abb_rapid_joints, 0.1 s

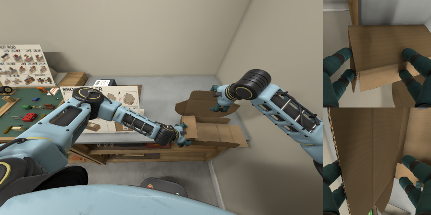R joints 57 49 -53 117 53 -89 -133, 528 -174 1036, 50 8 -86, -85 -14 -50, 70, tips 19 -43 131, 19 43 131, -19 43 131, -19 -44 131. L joints 73 24 -114 112 19 -48 -43, 407 -65 849, 44 -49 -75, 89 36 29, 70, tips 19 43 131, 19 -43 131, -19 -43 131, -19 43 132. Torso joints 739. Base. Camera 127 14 1432, 61 12 -79, 20 -98 0
T_ROB_R: MoveAbsJ [57.3,48.7,-53.0,117.4,53.0,-88.6,-133.4], vmax, fine, tool0;
T_ROB_R: g_MoveTo 69.6;
T_ROB_R: Set_thumb [18.8,-43.0,131.0];
T_ROB_R: Set_index [18.6,42.7,131.0];
T_ROB_R: Set_middle [-18.6,42.5,131.1];
T_ROB_R: Set_ring [-18.6,-43.5,131.3];
T_ROB_L: MoveAbsJ [73.0,23.5,-114.4,111.8,19.5,-47.6,-43.1], vmax, fine, tool0;
T_ROB_L: g_MoveTo 69.7;
T_ROB_L: Set_thumb [18.8,42.8,130.7];
T_ROB_L: Set_index [18.6,-43.1,131.0];
T_ROB_L: Set_middle [-18.6,-43.4,131.3];
T_ROB_L: Set_ring [-18.6,43.1,131.5];
Set_torso [739.0];
Set_base [0.0,0.0,0.0];

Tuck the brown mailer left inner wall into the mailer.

T_ROB_R: MoveAbsJ [57.4,48.6,-53.0,117.2,53.3,-88.7,-133.5], vmax, fine, tool0;
T_ROB_R: g_MoveTo 69.9;
T_ROB_R: Set_thumb [18.8,-42.6,131.0];
T_ROB_R: Set_index [18.6,43.1,131.0];
T_ROB_R: Set_middle [-18.6,42.9,131.1];
T_ROB_R: Set_ring [-18.6,-43.6,131.3];
T_ROB_L: MoveAbsJ [73.0,23.2,-114.6,111.3,20.1,-47.4,-43.4], vmax, fine, tool0;
T_ROB_L: g_MoveTo 68.8;
T_ROB_L: Set_thumb [18.8,43.0,130.7];
T_ROB_L: Set_index [18.6,-41.6,131.0];
T_ROB_L: Set_middle [-18.6,-40.0,131.2];
T_ROB_L: Set_ring [-18.6,31.3,130.5];
Set_base [-0.1,0.0,0.0];
